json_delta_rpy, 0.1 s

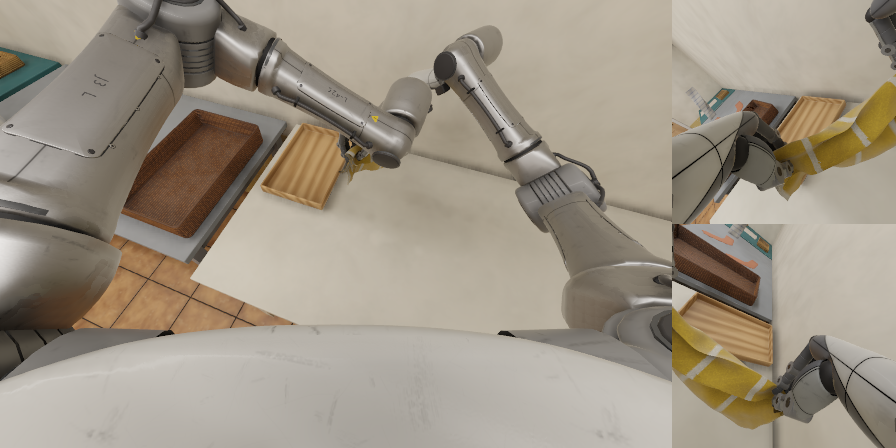R 764 -218 272, 4 -4 -100, 72 69 0, 0, tips 16 37 134, 24 50 134, 6 51 135, -11 51 131. L 596 -61 270, 0 0 -100, -74 -67 0, 0, tips 19 -49 132, 25 -65 135, 6 -65 135, -11 -61 131. Base. Head 0 60. Camera 125 -3 739, 49 0 -87, 0 -100 0

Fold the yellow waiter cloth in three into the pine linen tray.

{"base": {"forward": 5.3, "left": 11.2, "turn_left": 3.3}}
